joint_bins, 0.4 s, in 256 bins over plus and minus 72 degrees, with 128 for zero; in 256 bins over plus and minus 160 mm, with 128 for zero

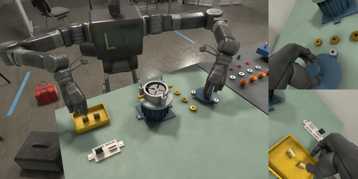R joints 103 62 -87 118 -106 62 -147, 502 -204 883, 0 0 -100, 89 45 0, 8, tips 15 30 125, 16 64 126, 6 43 74, -10 40 66, -21 39 60. L joints 123 84 -117 104 109 -53 -30, 471 385 845, 0 0 -100, -73 68 0, 28, tips 17 -25 124, 24 -68 125, 6 -68 125, -10 -43 56, -22 -42 51. Torso joints 176. Base. Camera 1037 -51 1417, -76 10 -65, 17 98 -5

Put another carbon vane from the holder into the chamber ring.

127 105 129 99 125 130 131 22 128 128 128 128 128 128 128 128 128 128 128 128 128 128 128 128 128 128 128 128 128 128 34 127 127 128 128 128 128 128 128 128 128 128 128 128 128 128 128 128 128 128
